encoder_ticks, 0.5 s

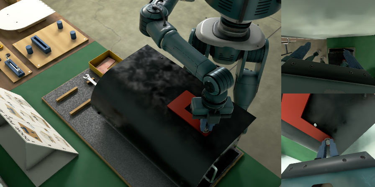R joints 92 14 -93 63 -87 89 -146, 565 -65 285, 0 1 -100, -27 96 1, 12. L joints 135 2 -128 38 123 -108 63, 559 162 600, 13 31 -94, 66 -74 -16, 110. Torso joints 450. Base. Camera 1154 -137 1106, -63 -15 -77, -23 97 0
3099,2203,993,2769,1060,3058,390,12,3580,2070,589,2485,3445,819,2766,110,450,0,0,2048

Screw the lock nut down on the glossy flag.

3108,2200,977,2763,1078,3048,1113,0,3579,2069,589,2482,3445,818,2764,110,449,0,0,2048
